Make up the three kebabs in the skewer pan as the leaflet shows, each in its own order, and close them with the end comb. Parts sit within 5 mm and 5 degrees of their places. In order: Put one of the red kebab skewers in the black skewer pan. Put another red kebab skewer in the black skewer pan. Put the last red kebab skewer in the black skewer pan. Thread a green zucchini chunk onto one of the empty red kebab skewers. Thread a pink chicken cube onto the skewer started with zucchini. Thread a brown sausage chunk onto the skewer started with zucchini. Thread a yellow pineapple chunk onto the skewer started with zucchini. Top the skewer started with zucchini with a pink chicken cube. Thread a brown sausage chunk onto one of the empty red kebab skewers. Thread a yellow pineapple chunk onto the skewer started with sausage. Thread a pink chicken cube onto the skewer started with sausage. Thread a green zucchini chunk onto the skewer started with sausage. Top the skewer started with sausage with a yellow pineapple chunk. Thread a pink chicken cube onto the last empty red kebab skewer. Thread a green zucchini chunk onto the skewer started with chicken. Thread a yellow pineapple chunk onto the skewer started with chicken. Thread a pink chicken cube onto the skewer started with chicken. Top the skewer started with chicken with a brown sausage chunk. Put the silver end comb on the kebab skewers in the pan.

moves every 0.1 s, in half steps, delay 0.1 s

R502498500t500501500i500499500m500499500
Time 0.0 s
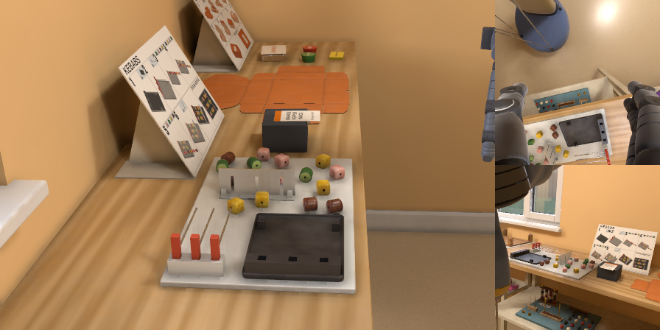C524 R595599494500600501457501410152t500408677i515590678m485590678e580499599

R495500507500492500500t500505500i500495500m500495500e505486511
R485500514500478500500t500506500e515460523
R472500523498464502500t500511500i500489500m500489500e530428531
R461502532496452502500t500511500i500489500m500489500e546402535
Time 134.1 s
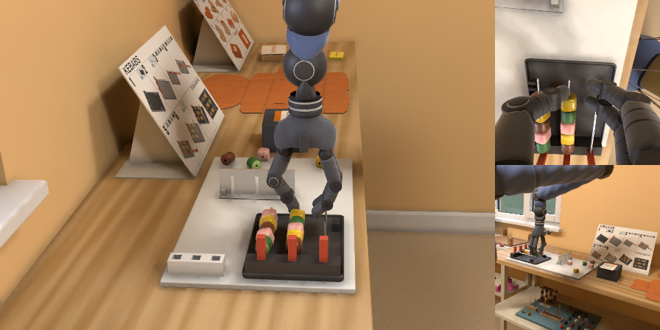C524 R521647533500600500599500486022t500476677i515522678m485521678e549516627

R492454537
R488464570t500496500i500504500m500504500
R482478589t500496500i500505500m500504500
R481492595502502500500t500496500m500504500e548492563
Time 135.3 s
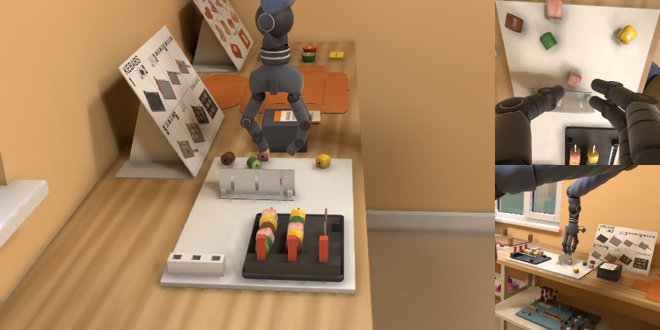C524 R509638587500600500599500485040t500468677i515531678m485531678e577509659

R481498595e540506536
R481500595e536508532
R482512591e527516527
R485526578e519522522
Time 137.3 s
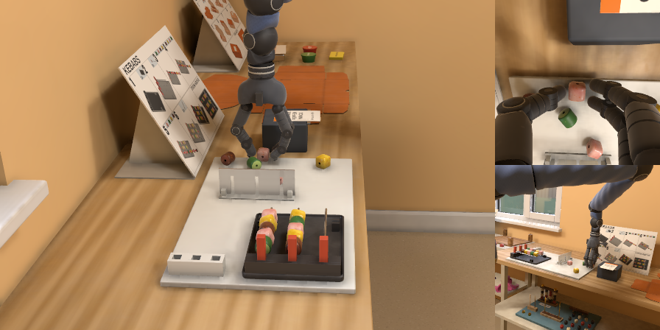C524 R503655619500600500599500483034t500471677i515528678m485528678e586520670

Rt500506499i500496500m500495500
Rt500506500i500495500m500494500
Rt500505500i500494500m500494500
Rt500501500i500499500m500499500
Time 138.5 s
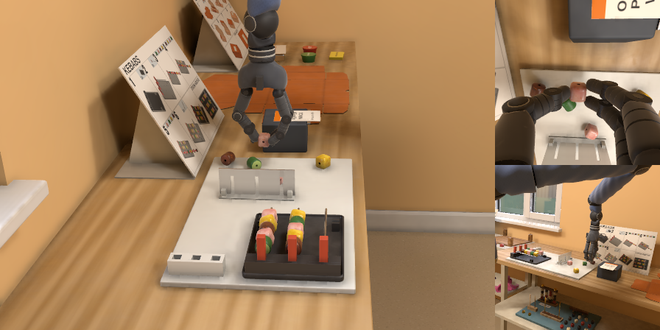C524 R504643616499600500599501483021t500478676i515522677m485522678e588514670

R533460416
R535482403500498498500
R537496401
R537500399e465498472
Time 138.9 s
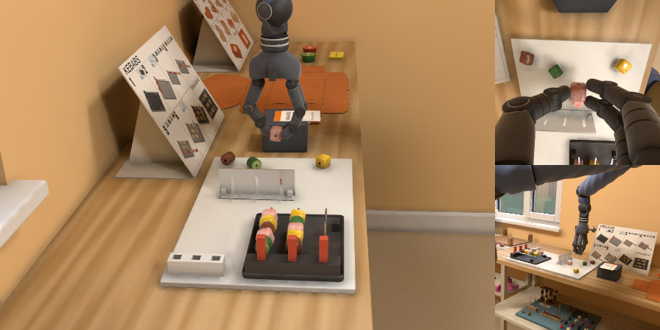C524 R511635598499600500599501484021t500478676i515522677m485522678e586508666

R539498401
R539496399
R539498401
R539498401500498500500e457500459
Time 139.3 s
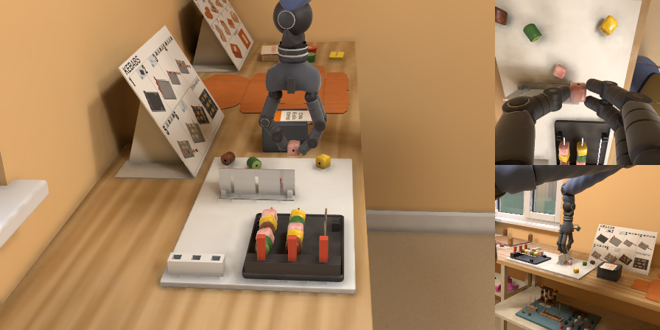C524 R519636576500600501599500484021t500478676i515522677m485522678e578507659

R539498399e454498453
R537502399e452504451
R535510403498498498500e452512451
R530532412
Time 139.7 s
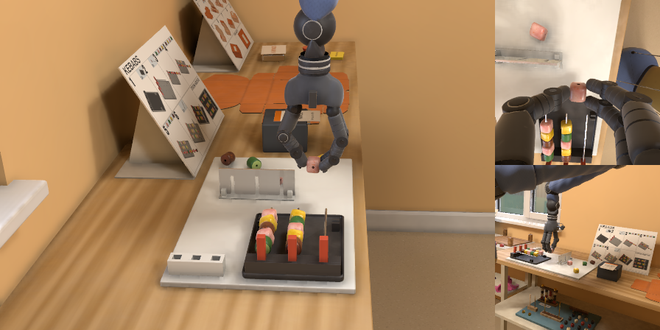C524 R527636555499600501599501485021t500478676i515522677m485522678e567506647

R522550427
R513554452
R505544473
R503524488
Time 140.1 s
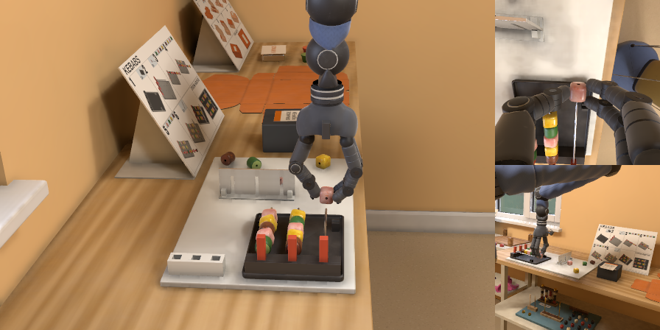C524 R531647542500600501599500486021t500478676i515522677m485522678e556514637

hold
hold
hold
hold
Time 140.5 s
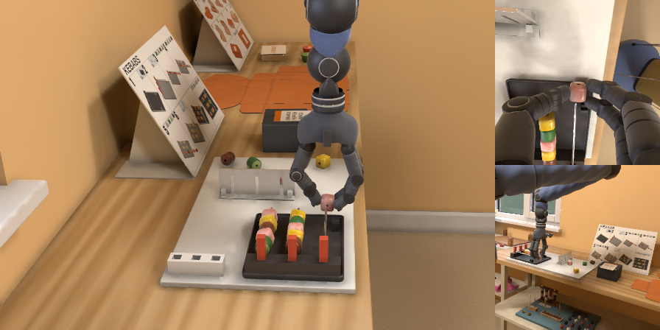C524 R531649541500600500599500486021t500478676i515522677m485522678e555516636

R495498494
R495498491
R497498488
R498498486
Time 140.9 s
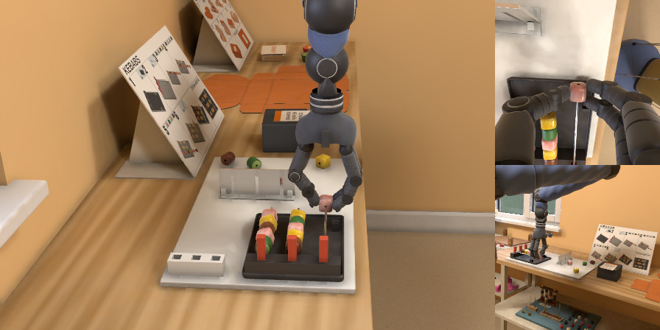C524 R531649540500600500599500486021t500478676i515522677m485522678e554517635

R498498486
R500498486
R500496486
R500496486e495496491
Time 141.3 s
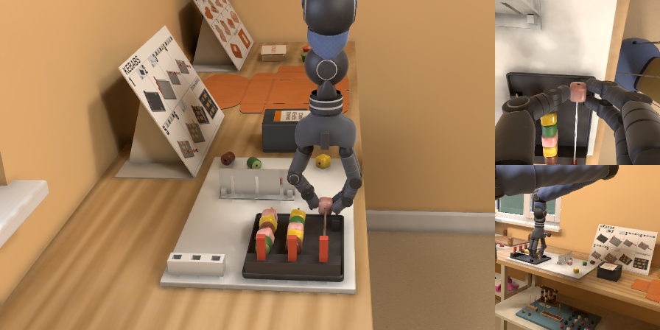C524 R530649538500600500599500486021t500478676i515522677m485522678e553517633

R498498486
R498498486
R500498486
R500498486
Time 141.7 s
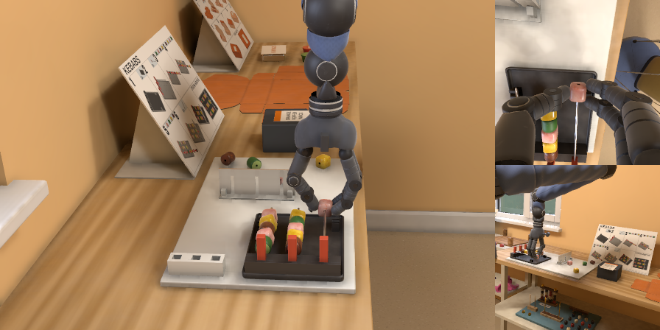C524 R530649535500600500599500486021t500478676i515522677m485522678e551516631

R498498486
R498498486
R500498486
R501498488
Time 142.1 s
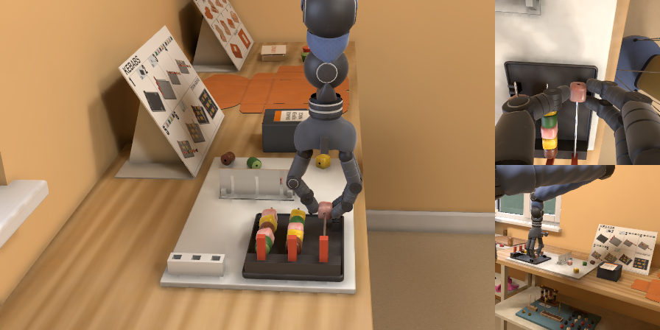C524 R529649533500600500599500486021t500478676i515522677m485522678e550516628

R499496490
hold
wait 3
Rt500508498i500494499m500493498
Rt500502500i500499500m500498500
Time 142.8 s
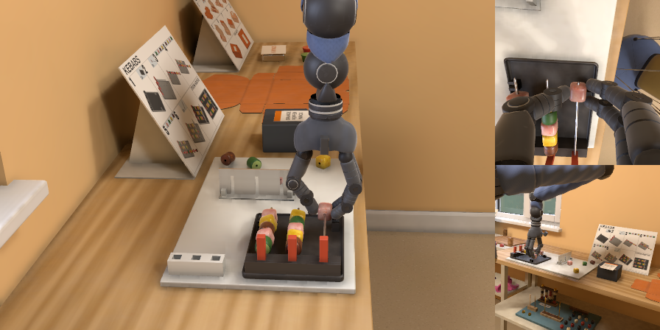C524 R529648531500600500599500486021t500478676i515522677m485522678e549516627

Rt500499500i500501500m500501500
Rt500498500i500502500m500502500
Rt500497499i500503499m500503499
hold
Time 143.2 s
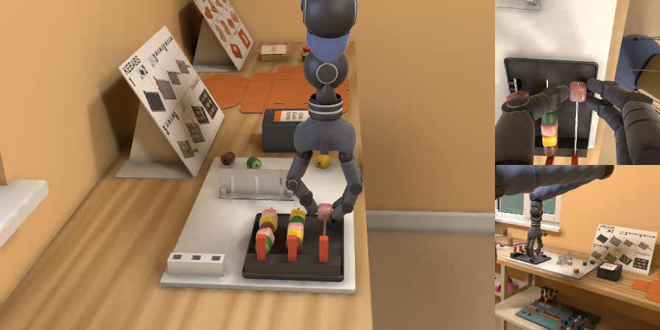C524 R529648531500600500599500486025t500476677i515524678m485524678e549516627

Rm500502500
Rt500499500i500500501
R502492498t500498501i500500501
R500470500i500500501m500501500
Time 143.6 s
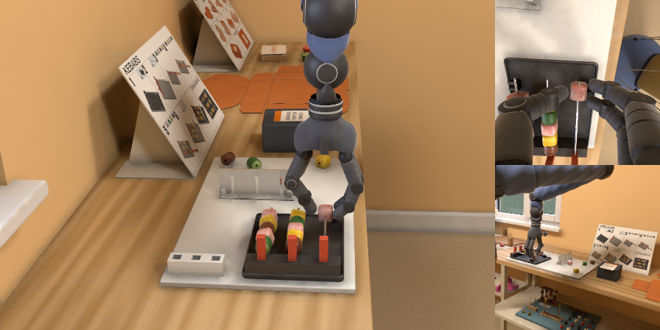C524 R529648531500600500599500486030t500474676i515526677m485526678e549516627

R495452511500496500500t500497500i500502500m500502500
R483454542500488500500
R470466574500482500500t500496500i500503500m500503500e549468557
R460482591500480500500e549482559
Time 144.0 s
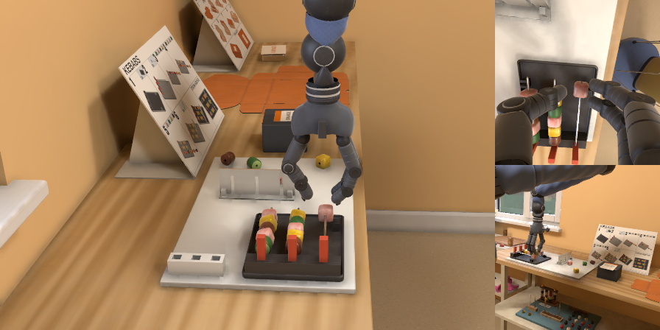C524 R527641536500600500599500490034t500471676i515527678m485528678e554511632

R459492595500478500500i500502500m500502500e547494559
R460498593502478500500i500502500
R460498593502480502500m500501500
R460498593502480502500
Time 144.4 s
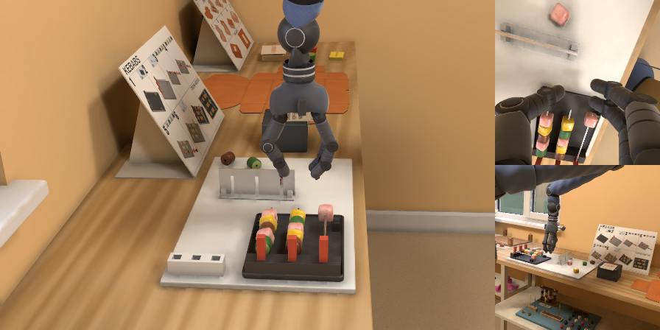C524 R518639557500600500600500506039t500468676i515530678m485530678e564507644

R461498595502480500500
R460498593500480500500e536496536
R460498593500480502500
R460496593502480502500
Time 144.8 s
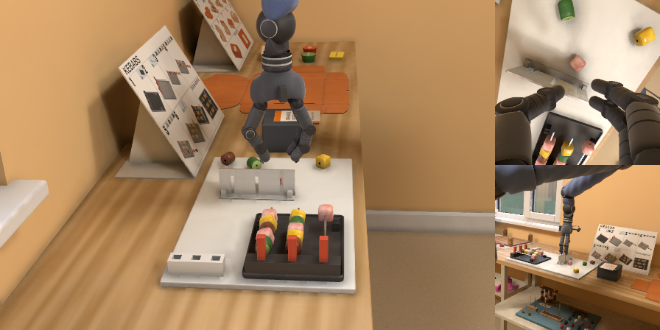C524 R509639578501600499598499522039t500468676i515531678m485530678e573507654

R460500593502480502500
R462512587502480502500
R469526576502482502500e508516513
R479536549502486502500e499520506
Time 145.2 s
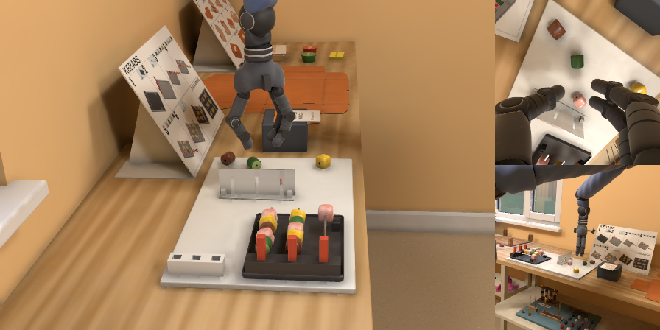C524 R500640599500600500593500537039t500468676i515531678m485530678e579507660

R490534521502492502500e494524505
R498518502502496502500e494516501
Re498508502
R504498496500500500500
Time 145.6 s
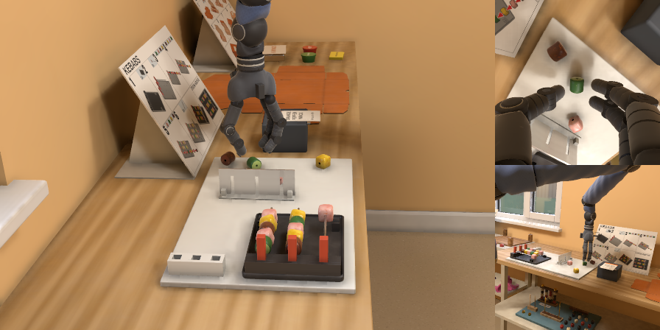C524 R497647606500600500590500544039t500468676i515531678m485530678e578511660

R502498498
hold
R500504498
R500520498
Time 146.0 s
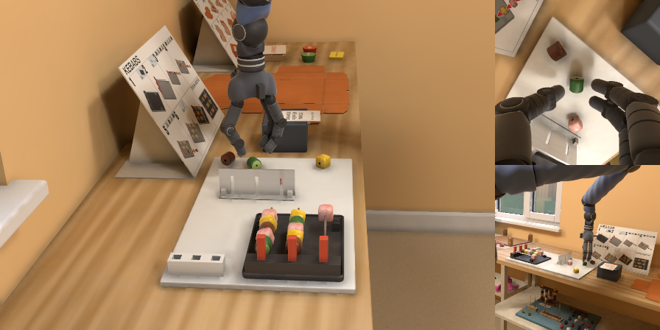C524 R497647606500600500590500544039t500468676i515531678m485530678e578511661

R500534498t500501500i500499500m500499500
R500534498t500504499i500496499m500497499
R500526498t500501500i500499500m500499500
R500512496t500505499i500496499m500496499e494508497
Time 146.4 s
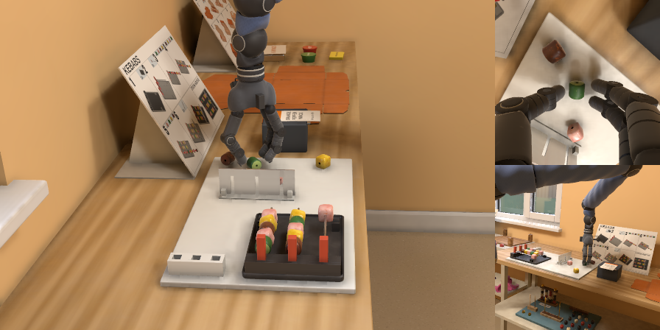C524 R497654606500600500590500544038t500469676i515530678m485530678e577515661

Rt500500501i500500501m500500501
R502496498t500504499i500497499m500497499
Rt500503501i500496501m500496501
Rt500504500i500495500
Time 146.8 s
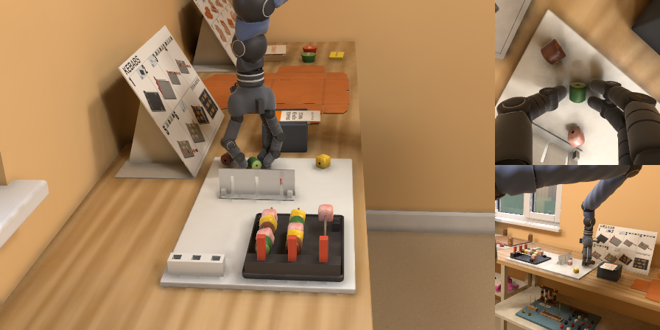C524 R497655606500600500590500544033t500472676i515528678m485528678e576516660

Rt500503501m500496501
Rt500505500i500495500m500495500
Rt500499500i500495500m500494500
Rt500502499i500499499m500497499
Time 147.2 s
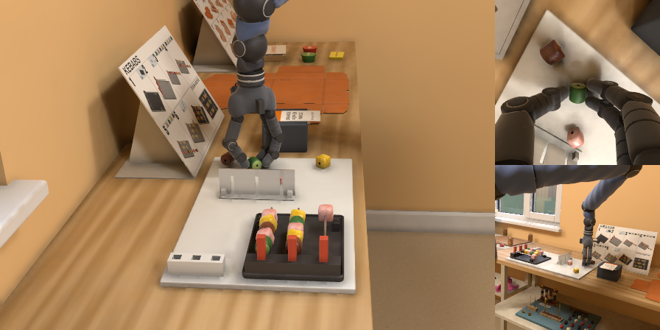C524 R497656606500600500590500544025t500476677i515523678m485524679e576516660

Rt500507497i500496498m500494498
Rt500514495i500493497m500492496
R502490496t500515495i500491497m500490496
R502470496500502500500i500491497
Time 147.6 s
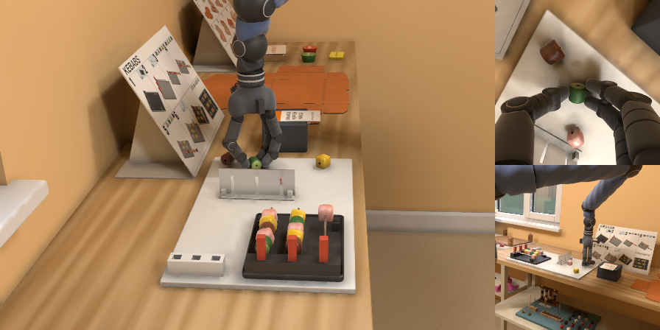C524 R497656606500600500590500544023t500477676i515522678m485522678e576516660

R503448494500506500500i500490497
R506428485500510500500
R515420470500514500500
R528434446500518500500e507464491
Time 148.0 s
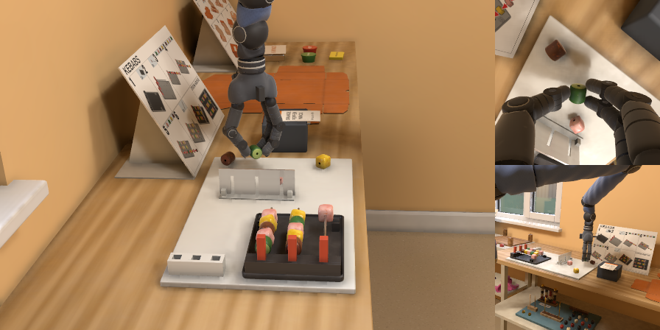C524 R498646605500600500592500540021t500478676i515522678m485522678e579511661

R538456427500518500500e496476486
R545478416502518498500
R546492414500518498500
R546498414500518498500
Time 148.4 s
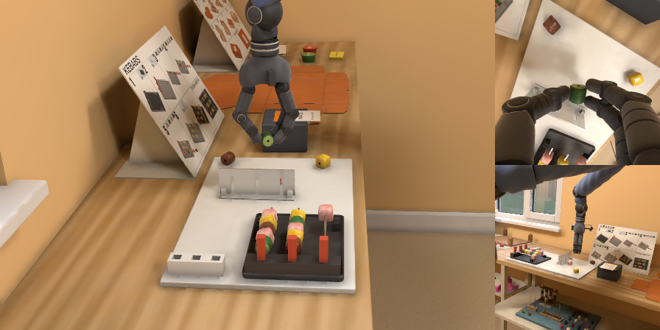C524 R505636591499600500596501527021t500478676i515522678m485522678e579504658

R546498414500518498500
R548498412498518498500e473504475
R548498412498518500500
R548498412500518500500
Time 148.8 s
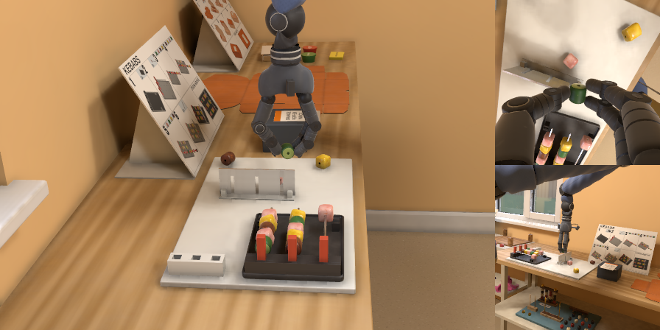C524 R516636573500600500599500513021t500478676i515522678m485522678e573505653

R546500412500518498500
R544508412498518498500e461512460
R541520419498518498500
R534540430500518498500
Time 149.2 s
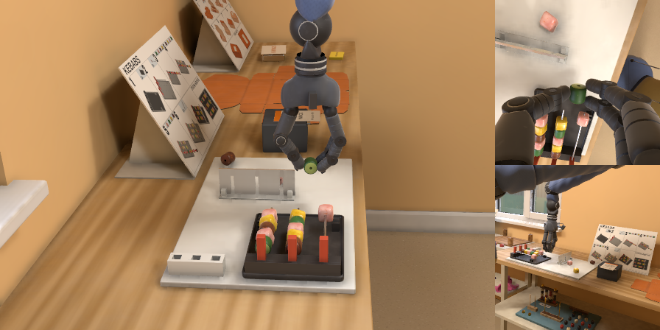C524 R526636554499600500600501499021t500478676i515522678m485522678e565506644

R522554445500516500500
R510550465500512500500
R504536481
R503518492498502500500
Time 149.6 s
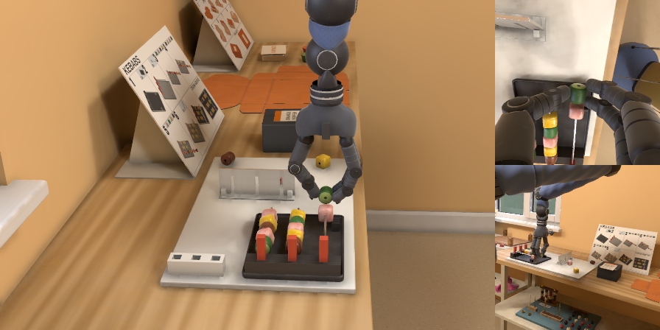C524 R531647542500600501599500487021t500478676i515522678m485522678e555514636

R502504498
hold
hold
R500498496
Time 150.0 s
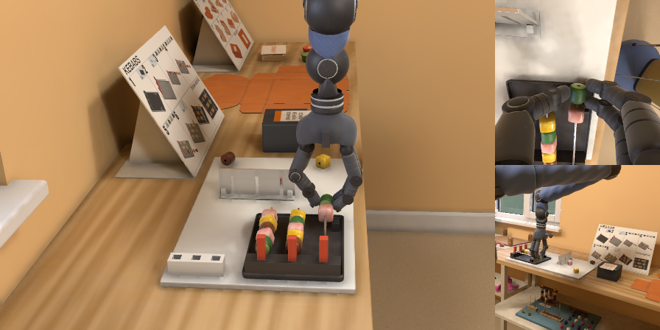C524 R531649542500600500599500486021t500478676i515522678m485522678e555517636

R499498492500494500500
R499498490500492500500
R499496488
R498496486
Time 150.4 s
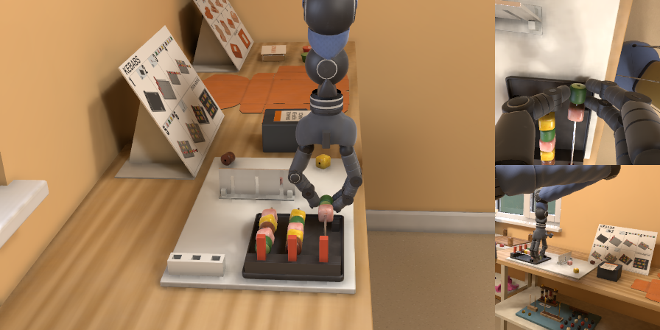C524 R531649541500600500599500489021t500478676i515522678m485522678e554517635

R498498486
R500498486e495496491
R500498486
R500498486
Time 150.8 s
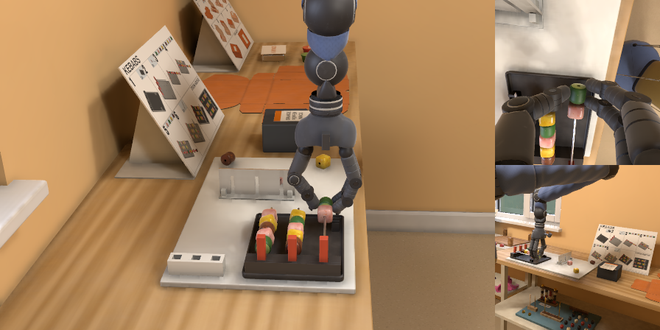C524 R530649538500600500599500489021t500478676i515522678m485522678e553516633

R500498486
R498498486
R498498486
R500498486
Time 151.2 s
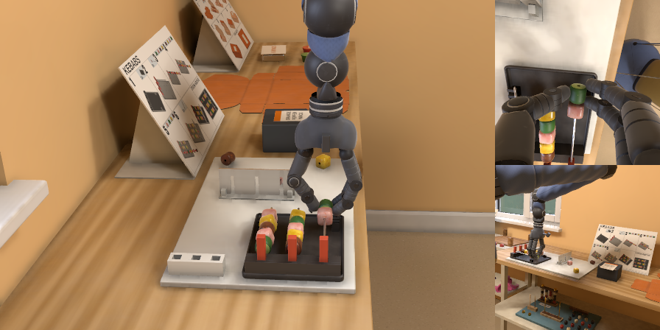C524 R530649536500600500599500489021t500478676i515522678m485522678e551516631

R500496486
R498496486
R499498488
R499498488
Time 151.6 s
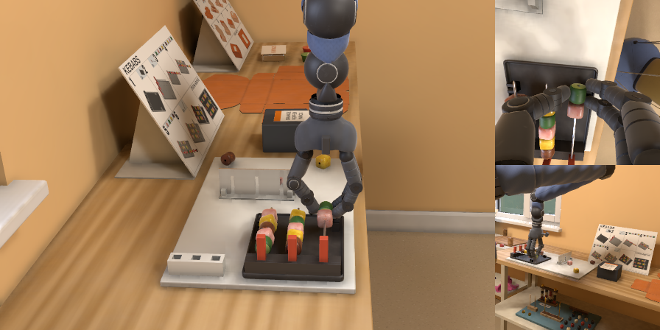C524 R530649533500600500599500489021t500478676i515522678m485522678e550516629

R499498488
hold
hold
hold
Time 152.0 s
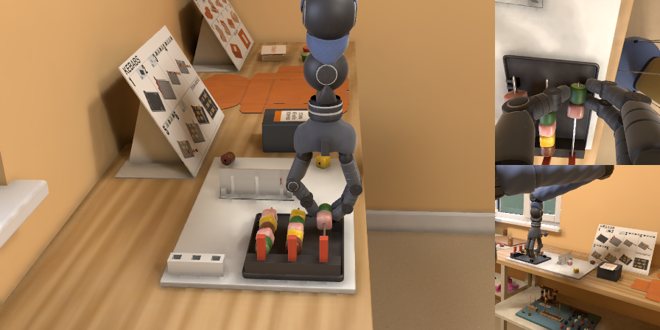C524 R529649531500600500599500489021t500478676i515522678m485522678e549517627

R502498498t500506498i500495498m500495498
Rt500501500i500499500m500499500
Rt500498500i500502500m500501500
Rt500497500i500503500m500503500
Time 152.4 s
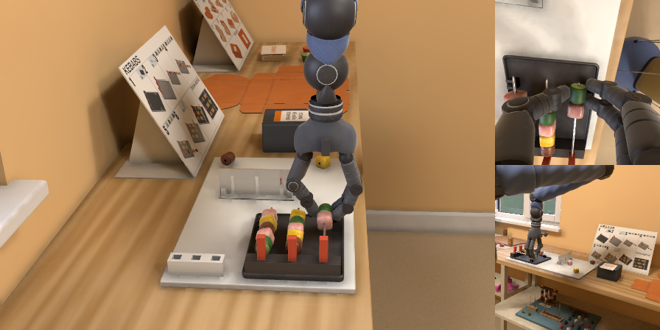C524 R529649532500600500599500489023t500477676i515522678m485522678e549517627

Rt500497500i500503500m500503500
Rm500503500
Rt500499500
Rt500499500i500501500
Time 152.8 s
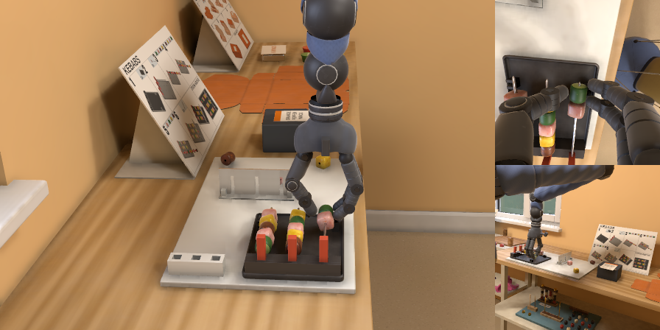C524 R529649531500600500599500489029t500474676i515525678m485525678e549517627

R502486500t500498500i500501500
R502464504
R503458528502508500500t500497500i500503500m500502500
R508472568502518500500
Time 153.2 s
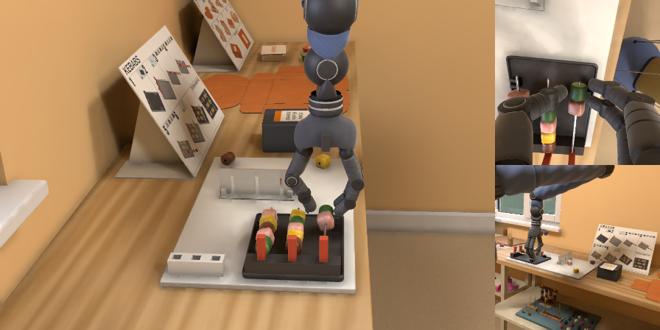C524 R529646532500600500599500489032t500472676i515526678m485527678e550514628

R513488595500524500500t500497500i500504500m500504500e563492589
R512496605500526500500e569496593
R512498603500526500500t500498500e570502586
R511498599500528500500
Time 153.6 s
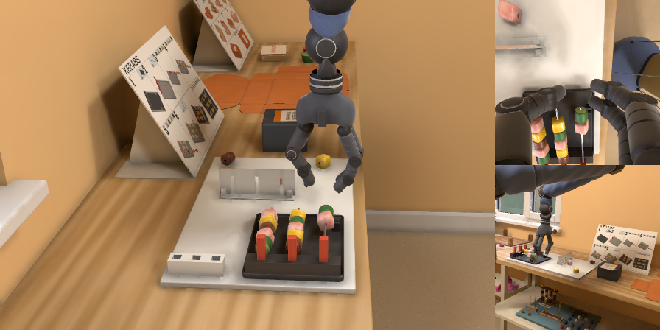C524 R531642551500600500596500473038t500469676i515530678m485530678e563511645

R511498599502528500500
R512498601502526498500
R512498603502526498500e578506569
R512498603502526500500e580504563
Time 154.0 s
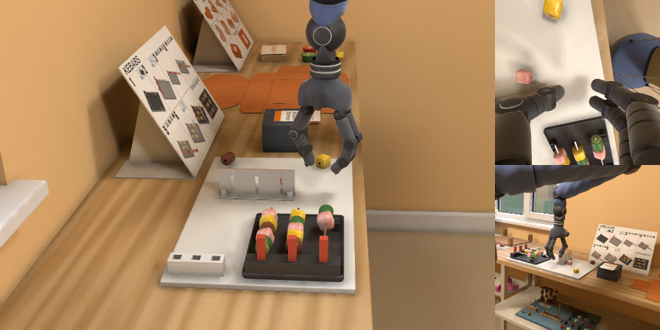C524 R534642574500600500589500454040t500468676i515531678m485531678e579513662

R512500601502526500500e579508559
R512504599502526500500e579512557
R510510583502522500500e564520545
R506520556502516500500e540522530
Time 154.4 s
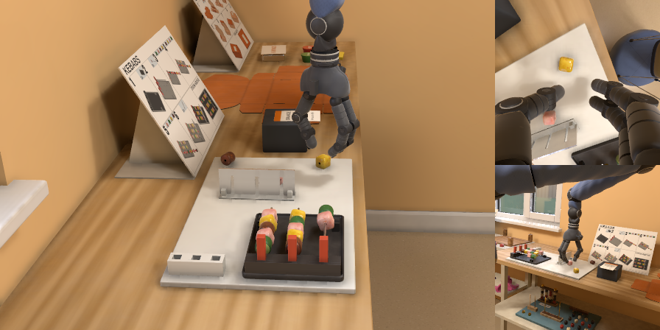C524 R536643597500600500578500437040t500468676i515531678m485531678e597514676

R503520528502510500500e520520518
Re509508507
hold
R502498496
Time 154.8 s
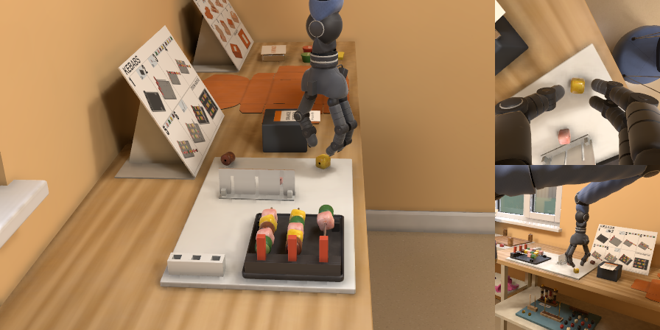C524 R537647606500600500572500431040t500468676i515531678m485531678e602518680

R502498498
hold
R500500498
R500516496
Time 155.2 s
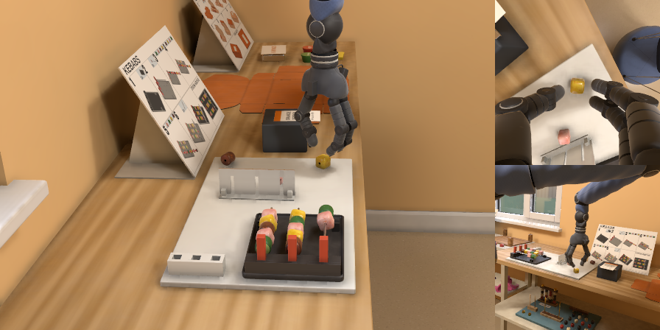C524 R537647606500600500572500431040t500468676i515531678m485531678e602518680

R499532494t500502500i500497500m500497500
R500536496t500503499m500497499e492526503
R500530498t500502500m500498500e494518501
R502516498t500504499i500498499m500497499
